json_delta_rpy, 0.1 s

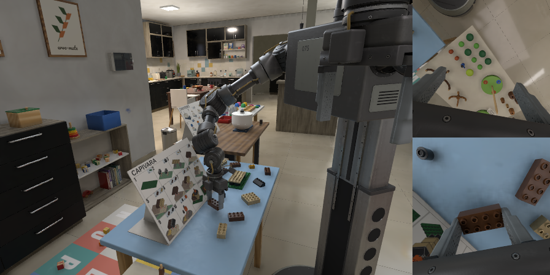R 427 -186 44, 1 0 -100, -41 91 -1, 62. L 411 419 536, 0 0 -100, 0 100 0, 110. Base. Camera 690 667 619, -25 -92 -30, -96 27 -3

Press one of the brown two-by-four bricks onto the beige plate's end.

{"right": {"position": {"x": -9.0, "y": -10.4, "z": 12.9}, "rotation": {"roll": 0.0, "pitch": -0.1, "yaw": 1.3}, "grip": 0.48}}
